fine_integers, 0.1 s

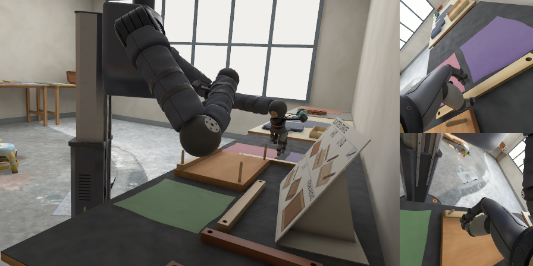R 261 -41 963, -1 0 -100, -51 86 0, 0, tips 15 41 124, 23 50 125, 6 50 125, -10 41 61, -22 40 55. L 643 198 862, 0 0 -100, -49 -87 0, 40, tips 15 -19 124, 24 -74 125, 6 -74 125, -10 -40 66, -21 -39 59. Base. Camera 185 -1035 1160, 8 98 -19, 100 -6 8
26150,-4103,96298,8211,-30261,-9,0,1453,4125,12358,2328,4975,12549,621,4992,12531,-985,4101,6056,-2172,4028,5462,64315,19801,86213,-30396,7898,34,4031,1501,-1896,12423,2369,-7410,12544,640,-7443,12543,-955,-4005,6584,-2117,-3929,5937,0,0,0

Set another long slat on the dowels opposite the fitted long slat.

26175,-4085,96272,8210,-30261,-5,0,1409,4316,12241,2278,4802,12488,614,4868,12471,-997,4116,6020,-2140,4027,5464,64350,19887,84596,-30395,7892,43,4050,1513,-1896,12424,2367,-7430,12547,639,-7489,12525,-956,-4005,6597,-2156,-3931,6000,-2,0,-2
